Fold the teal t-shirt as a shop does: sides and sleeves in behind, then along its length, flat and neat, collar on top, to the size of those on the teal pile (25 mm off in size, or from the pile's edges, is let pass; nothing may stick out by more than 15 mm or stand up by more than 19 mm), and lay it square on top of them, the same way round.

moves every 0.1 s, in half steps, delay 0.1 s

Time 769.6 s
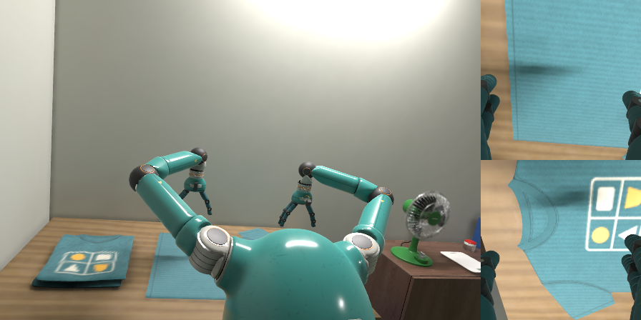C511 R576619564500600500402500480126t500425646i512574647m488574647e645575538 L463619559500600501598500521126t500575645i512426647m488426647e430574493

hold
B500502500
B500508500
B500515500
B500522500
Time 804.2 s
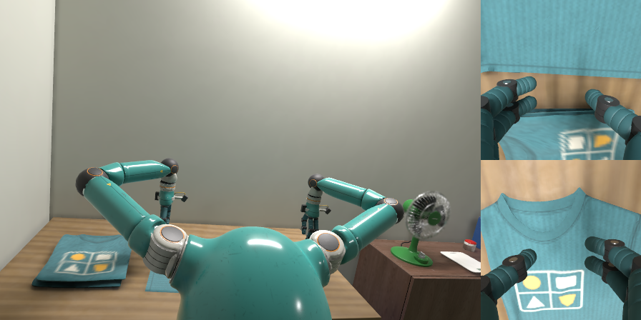C511 R589631562500600500515500401050t500466646i512533646m488533647e640578509 L439631539500600500515500401051t500534645i512467647m488467647e395579480

R505518456 L506516457
R506522455 L505522456
R506524455 L505524456
R506526457 L505528459
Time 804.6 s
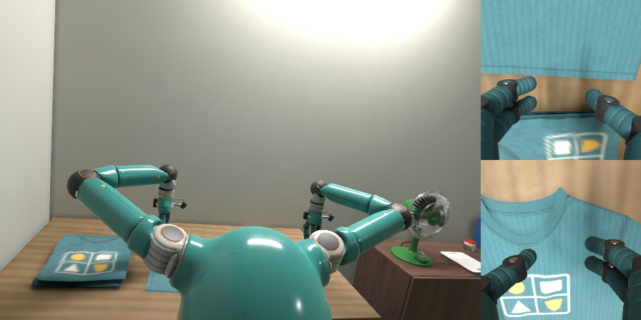C511 R590636551500600500515500401050t500466646i512533646m488533647e646582501 L440636529500600500515500401051t500534645i512467647m488467647e391579473

R505530459 L506530462
R503534463 L505534464500500500500
R504536465 L503536467
R504538470 L503538472
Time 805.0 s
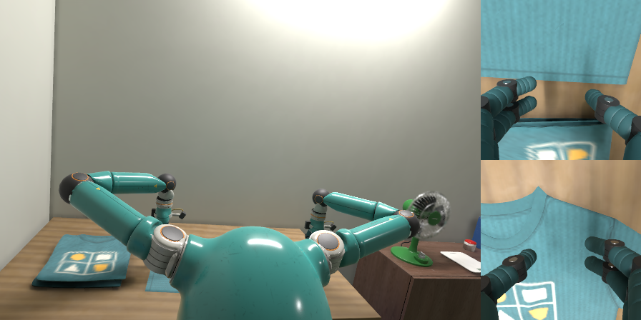C511 R591642544500600500515500401050t500466646i512533646m488533647e649584497 L441642522500600500515500401051t500534645i512467647m488467647e389581469

R504540474 L503540476
R503542479 L502542480
R503542483 L503542483
R501542487 L503542488
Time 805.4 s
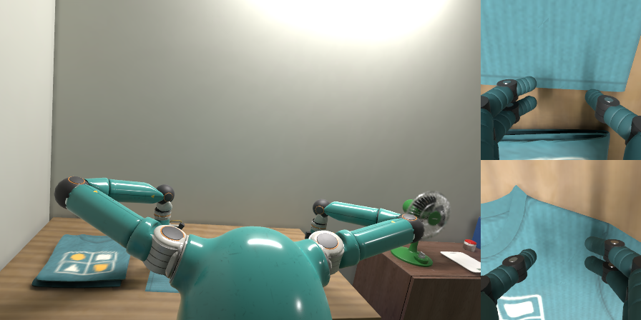C511 R592652539500600500515500401050t500466646i512533646m488533647e651586493 L442651517500600500515500401051t500534645i512467647m488467647e388583466

R501540491 L501540491e501504503
R500538496 L501538494
R500534496 L501532498
R499528497 L501528498
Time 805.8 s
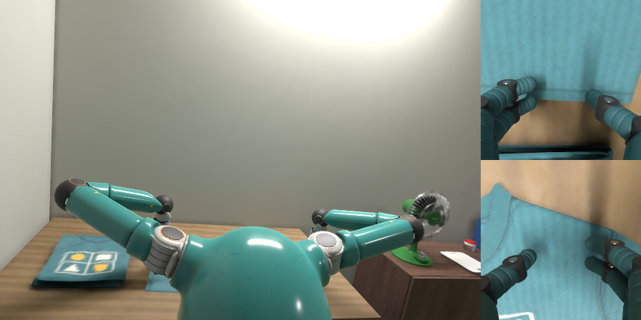C511 R592661537500600500515500401050t500466646i512533646m488533647e651587493 L442661515500600500515500401051t500534645i512467647m488467647e387586467

R500516500 L501516498
hold
L500500500
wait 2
R500502500 L500502500
R500504500 L500506500
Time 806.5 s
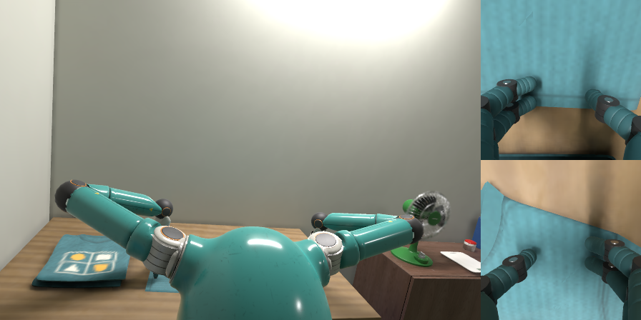C511 R592663537500600500515500401050t500466646i512533646m488533647e651587494 L442663515500600500515500401051t500534645i512467647m488467647e387586468

R500504500 L500506500
R500504500 L500504500
R500506500 L500504500
R500506500 L500506500
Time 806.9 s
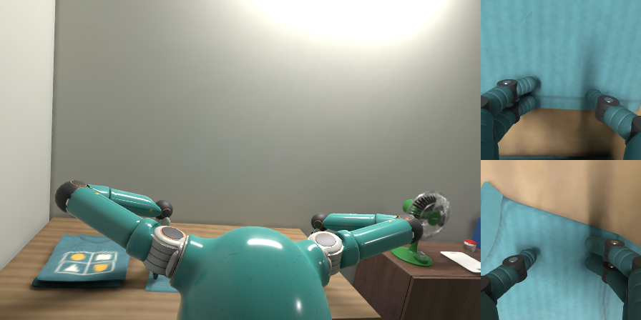C511 R592664537500600500515500401050t500466646i512533646m488533647e651587494 L442664515500600500515500401051t500534645i512467647m488467647e387587468

R500506500 L500506500
L500504500
R500504500 L500504500
R500506500 L500504500
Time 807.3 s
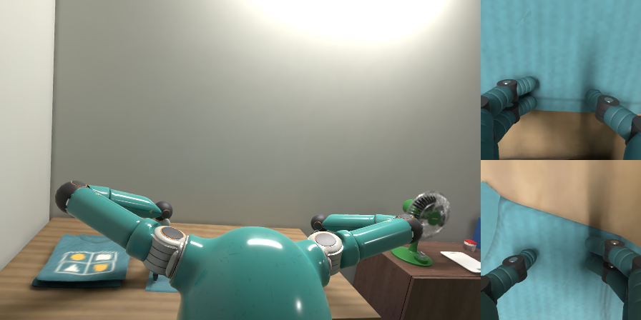C511 R592665537500600500515500401050t500466646i512533646m488533647e651587495 L442665515500600500515500401051t500534645i512467647m488467647e387587468

R500506500 L500504500
hold
R500506500 L500504500
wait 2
Rt500505500i500495500m500495500 Lt500495500i500505500m500505500
R498506503 L500504504
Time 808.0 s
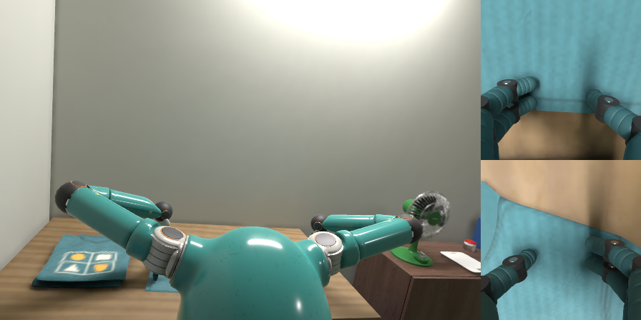C511 R592666537500600500515500401050t500466646i512533646m488533646e650587495 L442665515500600501515501401050t500534645i512467646m488467646e387587468

R499504506t500505500 L499504506
R500506507t500505500i500495500m500495500 L500506504t500495500i500505500m500505500
R500506504t500505500i500495500m500495500 L500506504t500495500i500505500m500505500
R500504504t500505500 L499504506t500495500
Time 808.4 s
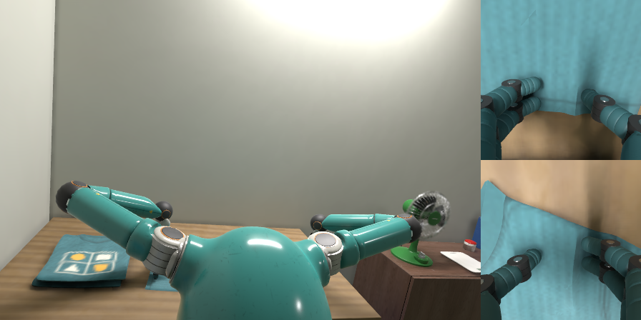C511 R592666538500600500515500401039t500472646i512527646m488528646e650587496 L442665516500600501515501401039t500528645i512473646m488473646e387587469

R500506507t500505500i500495500m500496500 L499504506t500495500i500504500m500504500
R500506507t500505500i500495500m500496500 L500506504t500495500i500504500m500504500
R500506504t500505500m500496500 L500506504t500495500i500504500m500504500
R500506504t500505500i500496500m500496500 L499506506t500495500i500504500
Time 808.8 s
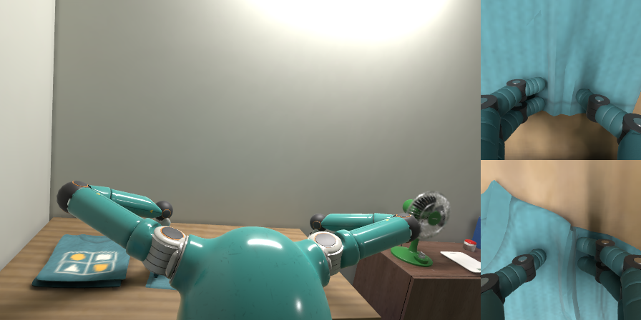C511 R591666539500600500515500401030t500476645i512523646m488525646e650587497 L442665517500600501515501401030t500524645i512477646m488477646e388587470

R501504505t500505500i500496500m500496500 L499506506t500495500i500504500m500504500
R501506505t500505500i500496500m500496500 L499504506t500495500i500504501m500503501
R500506507t500505500i500496500m500496500 L499504506t500495500m500503501
Rt500504500i500496500m500496500 L499506506t500495500i500504501m500503501
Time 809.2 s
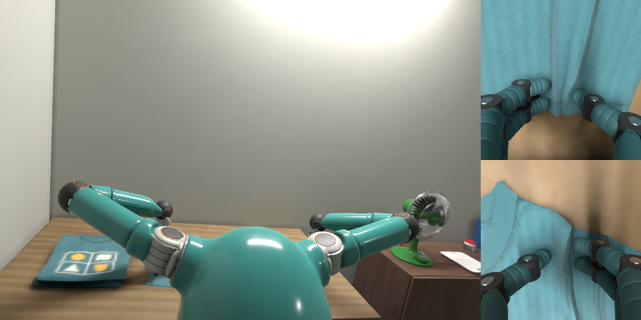C511 R591666541500600501515500401020t500483645i512519646m488520646e649586498 L442665519500600500515500401019t500518645i512482646m488482646e388588471

R500506504t500504500i500496500 L499506506t500495500i500504500m500504500
R500506507t500504500i500496500m500496500 L499506506t500495500i500504500m500504500
R500504507t500504500i500496500 L499506506t500495500i500505500m500504500
R500506504t500504501i500496501m500497501 L499506506t500495500m500504500
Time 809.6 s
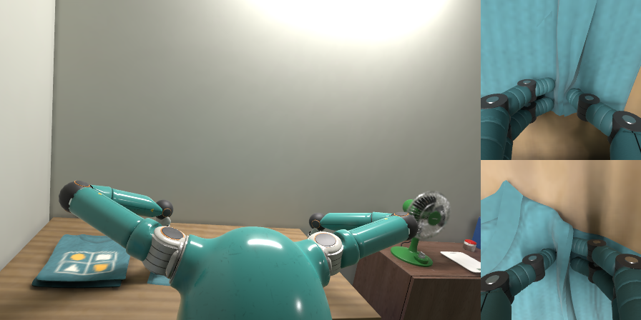C511 R591666542500600500515500401012t500487645i512515646m488517646e649586498 L442665520500600500515500401011t500514645i512486646m488486646e388588471

R500506504t500504501i500496501m500497501 L497506505t500495500i500504500m500504500
Rt500504500i500496500m500496500 Lt500495500i500504500m500504500
R502506501t500505500i500495500m500495500 L499506502t500495500i500504500
Rt500505500i500494500m500495500 Lt500501500i500505500m500504500
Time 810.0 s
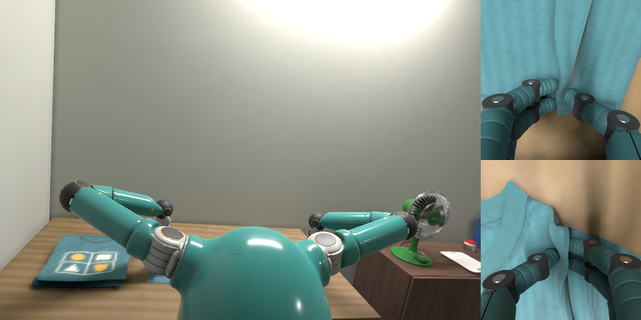C511 R591665542500600500515500401004t500491646i512512647m488513646e648586499 L441665521500600500515500401003t500510646i512490647m488489646e388588472

Rt500505500m500495500 Lt500501500i500505500m500505500
Rt500500499i500494500m500495500 L500506500i500506500
Rt500500499i500499499m500494499 Li500506500m500506500
Rm500493499 L499506497i500507499m500506499
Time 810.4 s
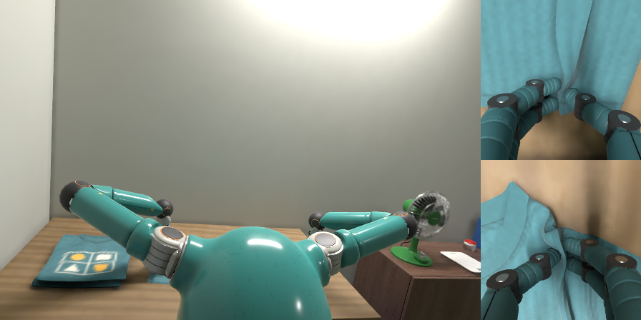C511 R591665542500600500515500401002t500491646i512510648m488511647e649586499 L441665521500600501515501401003t500512646i512493647m488491647e388588472

Rm500493499 Li500502499m500507499
L499506497t500498499m500507499
Rt500508496i500493497m500494497 Lt500493497i500506497m500505497
Rt500517492i500486495m500488494 Lt500485493i500513495m500511495
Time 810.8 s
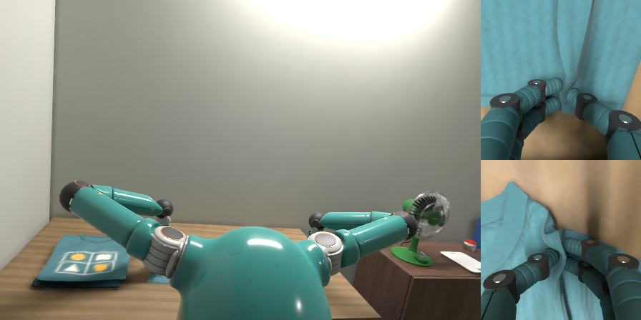C511 R591665542500600500515500401001t500491646i512510647m488508647e649586499 L441665521500600501515501401002t500513647i512494647m488494648e388588472

R502506501500502500500t500523487i500481491m500483490 Lt500477488i500519491m500516491
Ri500482492 Lt500476487i500519490m500518490
Rm500483492 Lm500517491
Lm500517491
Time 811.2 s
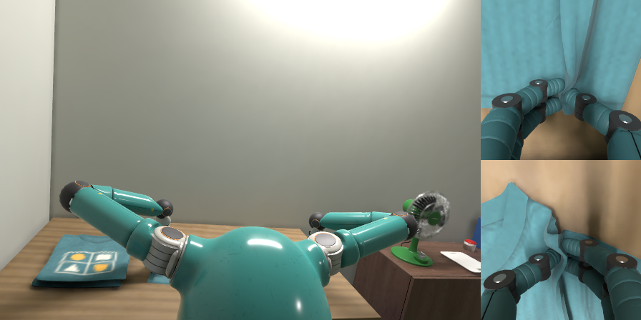C511 R591666542500600500514500401000t500492645i512508646m488508646e649586499 L441665521500600500515500401000t500512646i512496647m488495646e388588472

hold
Li500518491
R500502500 L498502499
R500498500 L498500499498500499500
R501494503 L497496501
R500488504 L496490502
R500482507 L497482505
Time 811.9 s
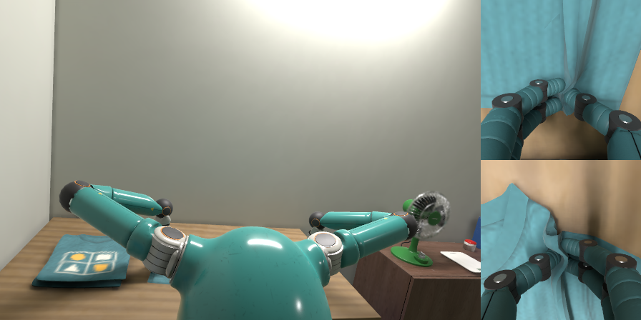C511 R591664543500600500514500401000t500492645i512508646m488507646e649586499 L441664521500600500515500401000t500511646i512496647m488495646e388587471

R500478512502500501500 L497478510503500502500
R500474516503500502500 L495474516
R498472520506500501500 L495472520504500500500
R497472524506500501500 L496472523506502501500
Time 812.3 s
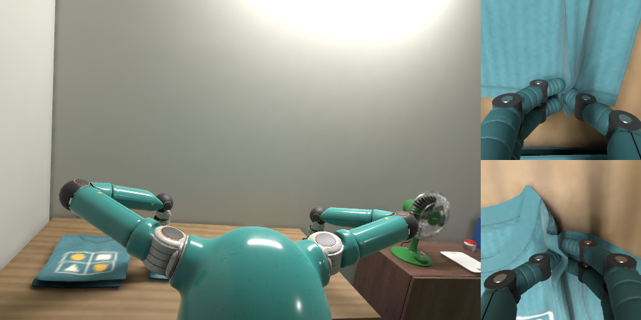C511 R591659546499600502514502401000t500493645i512508646m488507646e649586498 L440659523500600502515502401000t500511646i512496647m488496646e388586471

R497472524507500500500 L495472525508502502500
R497472524507500500500 L495472525508500502500
R497476524506500501500 L496474523506500501500
R497484517 L498484515503500499500
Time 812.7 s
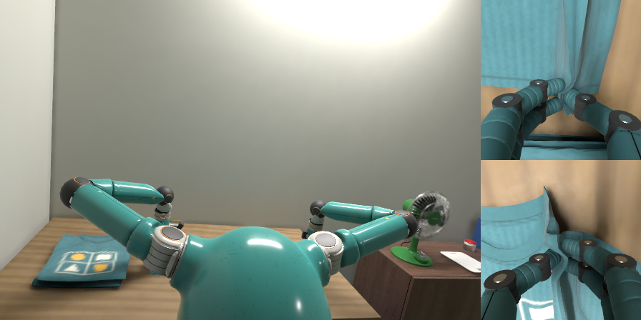C511 R590653551499600507514507401000t500492645i512508646m488507646e648585499 L439653529499600507514507401000t500511646i512496647m488496646e389585471

R499494506 L499494506
hold
hold
hold
hold
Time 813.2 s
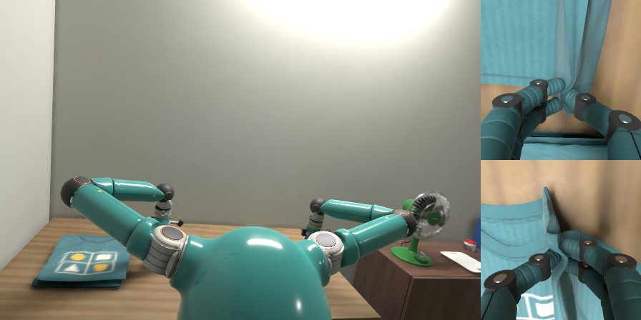C511 R590652552498600508514508401000t500492645i512508646m488507646e648585500 L439652530499600508514508401000t500511645i512496647m488496646e389584471

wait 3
R500492507503502499500 L498492508502500501500
R500484516 L496486519503500502500
R497480521503500499500 L496482523504500500500
R496480523 L496478526
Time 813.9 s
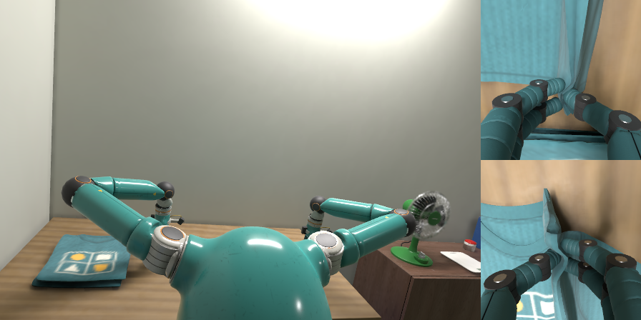C511 R590649555499600509514510401000t500492645i512508646m488507646e648584500 L439650533498600509514510401000t500511645i512496647m488496646e389584472

R496476526503500502500 L496476526502500501500
R496474530 L494476529503500502500
R496472530504500500500 L494474529504500500500e508488510
R495472532 L495470532504500500500
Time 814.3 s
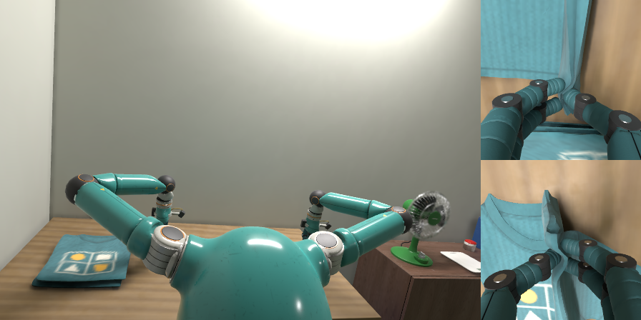C511 R589644561498599511514512402000t500492645i512508646m488507646e646583503 L438644539498599512514512402000t500511645i512496647m488496646e391583474

R496470535504500500500 L494468534504500500500
R495468536504500500500 L493468535503500502500
R495468536504500500500 L493468535503500502500
R495468536504500500500 L495466536504500500500
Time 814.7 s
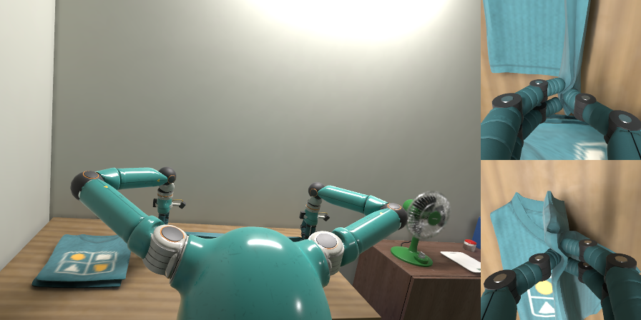C511 R588636569498599515514515402000t500492645i512508646m488507646e643581508 L437636547498599515514515402000t500511645i512496647m488496646e394581479

R497466537504500500500e484484516 L492466537504500500500
R496464539504500500500 L494466538504500500500
R494466538504500500500 L494466538506500501500
R494468538504500500500 L494466538
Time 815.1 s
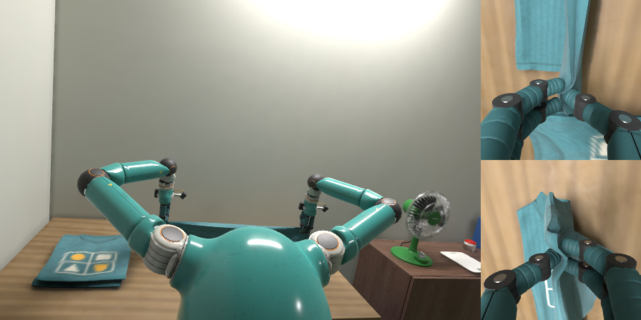C511 R587629578497598518514518403000t500492645i512508646m488507646e639578512 L435629555498598518514518403000t500511645i512496647m488496646e396579483

R495466536504500500500 L494466538503500502500
R495466536504500500500 L494466538504500500500
R495466536504500500500 L493468535504500500500
R495468536504500500500 L493468535505500503500e519482516
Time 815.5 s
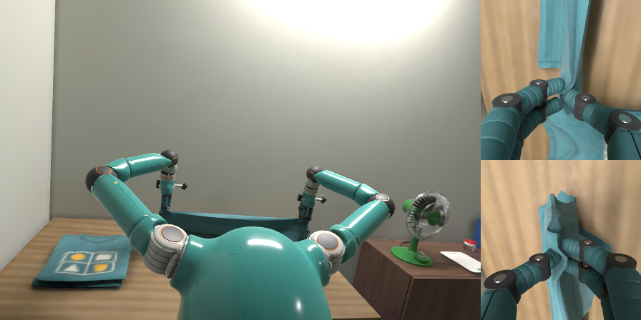C511 R586622585497598520514520403000t500492645i512508646m488507646e635577515 L434622563497598520514520403000t500511645i512496647m488496646e399578486

R494470534504500500500 L496468535505500503500e519484518
R495470532504500500500 L495470532504500500500e518490517
R496472530504500500500 L493474531
R496474530504502500500 L494474529503500502500
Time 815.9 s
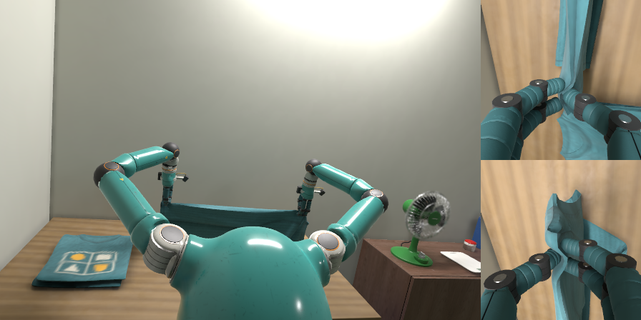C511 R585615593497597523514523404000t500492645i512508646m488507646e630574520 L433615571497597523514523404000t500511645i512496647m488496646e404575491

R497474528504502500500 L498474527
R497478524 L497476524504500500500
R497480521503500499500 L494480522
R496484519 L496484519
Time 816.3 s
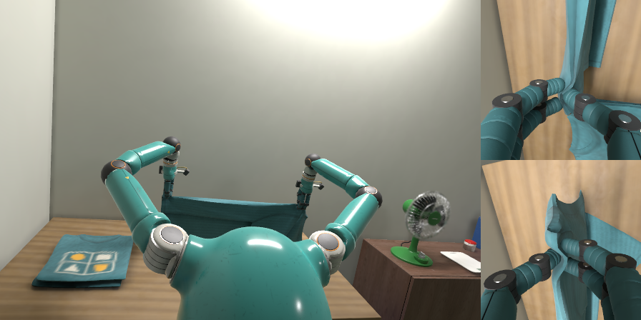C511 R584609598497597525513525404000t500492645i512508646m488507646e626573523 L432609576496597525514525404000t500511645i512496647m488496646e408573495

R498490511502500501500 L498490511502500501500
hold
hold
hold
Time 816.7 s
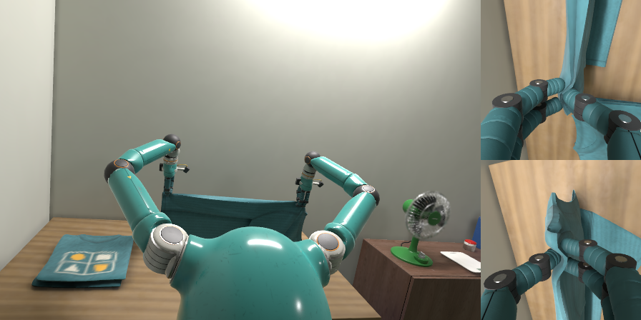C511 R584608600496597526513526404000t500492645i512508646m488507646e625572524 L432608578496596526514526405000t500511645i512496647m488496646e409573496

hold
hold
hold
hold
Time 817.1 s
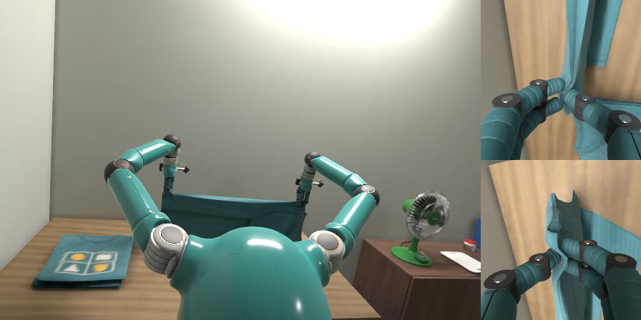C511 R584608600496597526513526404000t500492645i512508646m488507646e625572524 L432608578496596526514526405000t500511645i512496647m488496646e409573496

hold
hold
hold
hold
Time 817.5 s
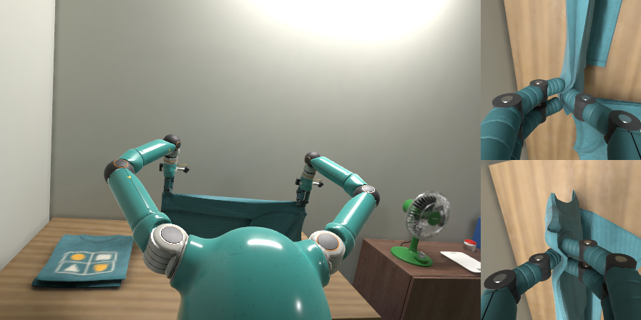C511 R584608600496597526513526404000t500492645i512508646m488507646e625572524 L432608578496596526514526405000t500511645i512496647m488496646e409573496

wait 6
R500504496 L500504496
R501510494501498498500e507496492 L501510491
R503514488 L502514485
R502518480 L502518480
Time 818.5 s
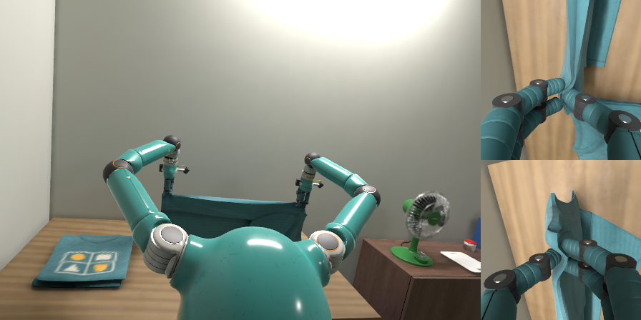C511 R584610599497596526514526405000t500492645i512508646m488507646e626572522 L432610577496596526514526405000t500511645i512496647m488496646e407573494

R505524475502500501500 L503524476
R505528473 L503528472502500501500
R505530468502500501500 L505532468
R505532468 L505534468501500498500
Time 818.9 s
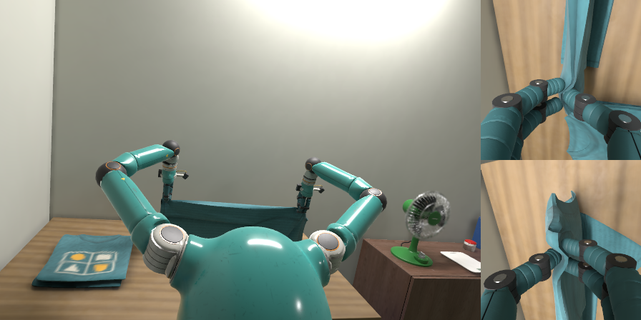C511 R584615593496596527514528405000t500492645i512508646m488507646e632575518 L433615571495596527514527405000t500511645i512496647m488496646e402575489

R505534468 L505534468501500498500
R505534468502500501500 L505532468
R506534466 L503534467502500501500
R506532466 L504534465
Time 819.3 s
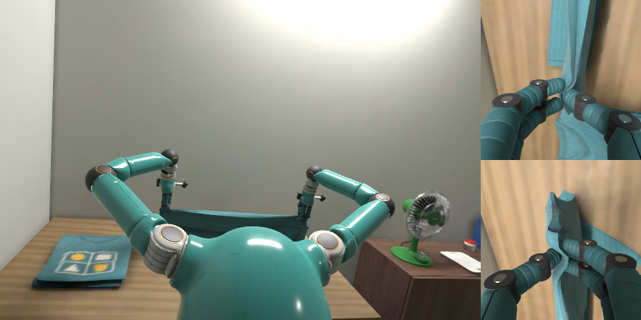C511 R585623586496596529514529405000t500492645i512508646m488507646e638578513 L434623564496596528514528405000t500511645i512496647m488496646e397578484

R505532468502500501500 L504534465
R505532468 L505534468501500498500
R508534467 L505532468
R507534469501500498500 L505532468502500501500
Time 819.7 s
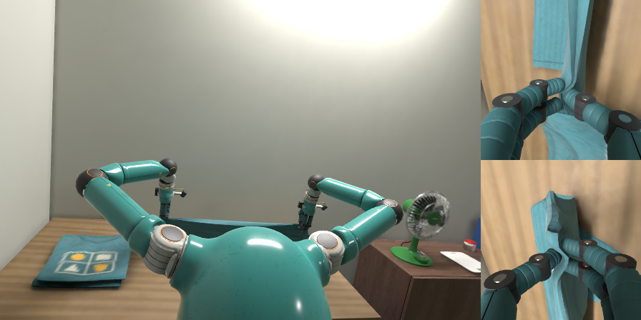C511 R586630579496595530514530406000t500492645i512508646m488507646e642580508 L435630557496595529514530406000t500511645i512496647m488496646e394580478

R505534468503500499500 L505534468
R505534468 L505534468
R506532466 L503534467500500500500e490502478
R505532468502500501500 L503534467503500499500
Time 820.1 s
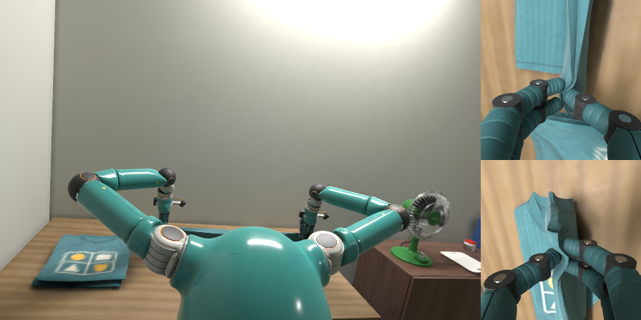C511 R587637573496595531514531406000t500492645i512508646m488507646e645582504 L436637551495595530514531406000t500511645i512496647m488496646e392582475

R505534468 L505532468
R505534468 L506534466
R505534468 L505534468
R505532468502500501500 L505532468502500501500
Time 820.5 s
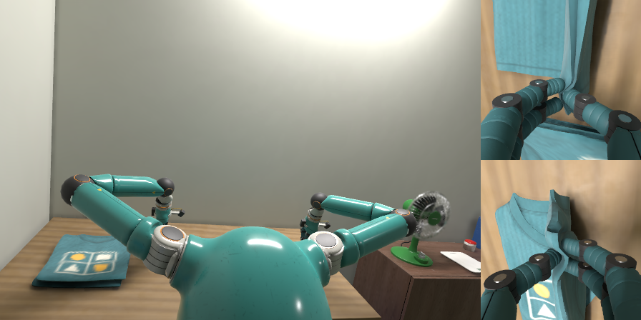C511 R588644566496595532514532406000t500492645i512508646m488507646e648584499 L437644544495595532514532406000t500511645i512496647m488496646e389583470

R506532466 L505532468
R508532467 L503532467
R507530469497500501500 L505530468498500499500
R504528470496500500500 L504530470496500500500
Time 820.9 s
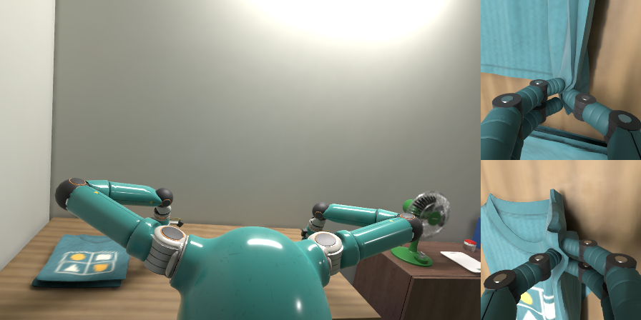C511 R590652559495594533514533407000t500492645i512508646m488507646e651586494 L438652537495594533514533407000t500511645i512496647m488496646e387585467

R504526470496500500500 L504528470494500499500
R505526468494500499500 L505524468494500499500
R505522468494500499500 L505520468494500499500
R506518471492500498500 L504518470491500499500
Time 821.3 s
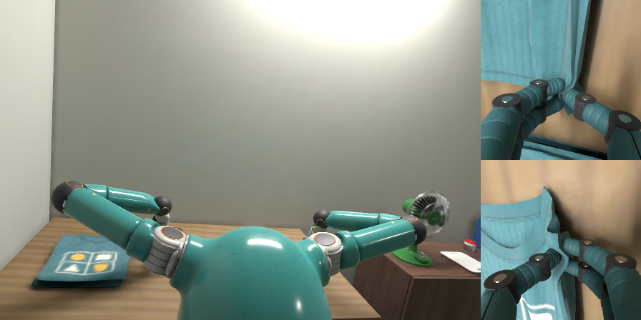C511 R590658551496596529514529405000t500492645i512508646m488507646e652587490 L439658529496596529514529405000t500511645i512496647m488496646e386587464

R505512473492500498500 L503514472
R504510474494500499500e506510490 L504510474494500499500
R504506477496500500500 L503506476
R505504480496500500500 L503504479496500500500
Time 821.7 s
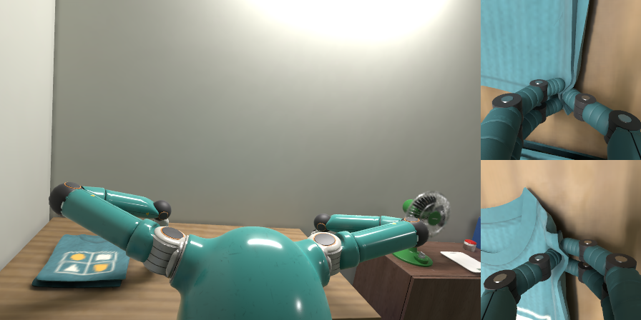C511 R591661546497597524514525404000t500492645i512508646m488507646e653588489 L440661523496597524514525404000t500511645i512496647m488496646e386587463

R503504483496500500500 L503504483496500500500
R502502489496500500500 L503502488494500499500
R501500494
L498500499
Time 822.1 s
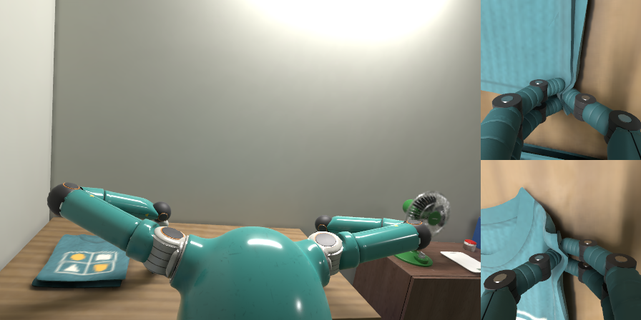C511 R592662542497598521515522403000t500492645i512508646m488507646e653588487 L440662519497598521514521403000t500511645i512496647m488496646e386587462

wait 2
L500500500
hold
R502500497498502499500 L502500497
R501502494496502500500 L503502495497502501500
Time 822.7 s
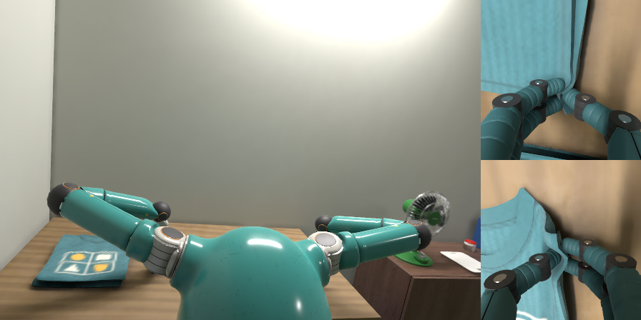C511 R592662542497598521515521403000t500492645i512508646m488507646e653588487 L440662519497598520515521403000t500511645i512496647m488496646e385587462

R502502492496500500500 L502502492496502500500
R503502490496500500500 L502502489496500500500
R502502489496500500500 L500502488496500500500
R502500489494500499500 L500500488496500500500
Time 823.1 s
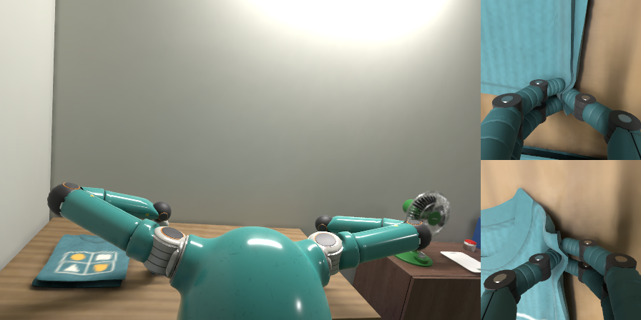C511 R592662540497598518514518403000t500493645i512508646m488507646e653588486 L441662518497598518514518403000t500511645i512496647m488496646e386587462

R501500491 L501500491496500500500
R501500494498500499500 L501500494496500500500
R502500497498500499500
R501500498
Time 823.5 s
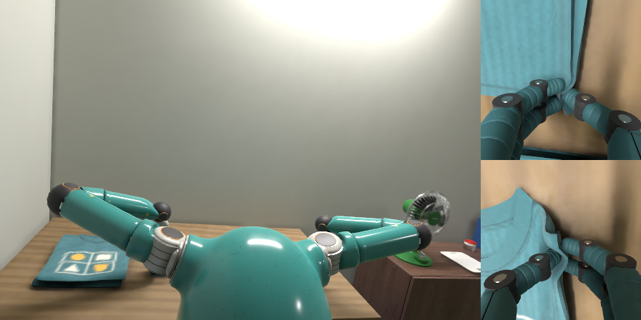C511 R593662538498599515514515402000t500493645i512508646m488507646e653588486 L441662515498599515514515402000t500511645i512496647m488496646e386587462

hold
hold
R499494506502500501500 L499492506503498499500
R498486515503500502500 L496486514
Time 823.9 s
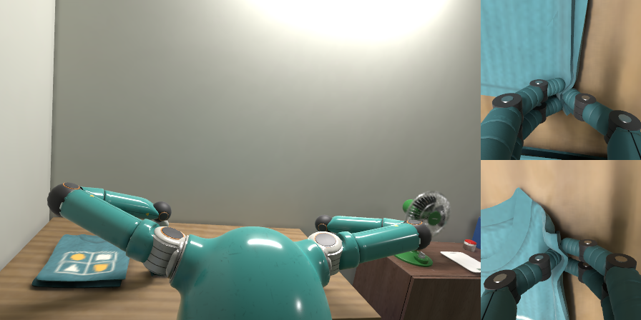C511 R593662538498599515514515402000t500493645i512508646m488507646e653588487 L441662516498599515514515402000t500511645i512496647m488496646e386587462

R497480521503500502500 L497480521504500500500e503488502
R496476526504500500500 L496478526506500501500
R495474527506500501500 L495474527506500501500
R495472527507500500500 L494472529506500501500
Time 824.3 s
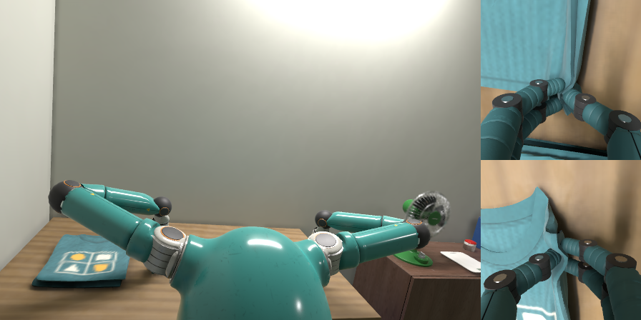C511 R592657544497598519514519403000t500493645i512508646m488507646e653588488 L440657521497598519515519403000t500511645i512496647m488496646e386585462

R496470530509500501500 L495472532506500501500
R496470535508500502500 L495470532507500500500
R494468534508500502500 L494468534509500501500
R494468534509500501500 L493466535508500502500
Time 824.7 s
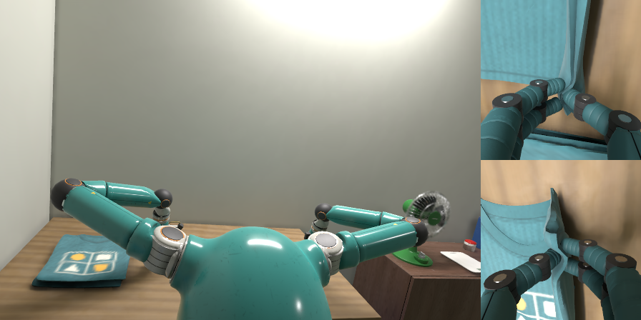C511 R591651550496597523514524404000t500493645i512508646m488507646e652587490 L439651528497597524515524404000t500511645i512496647m488496646e387584463

R495466536509500501500 L493466535508500502500
R497466537508500502500 L495466536509500501500
R495466536508500502500 L495466536509500501500
R494468534509500501500 L493468535508500502500
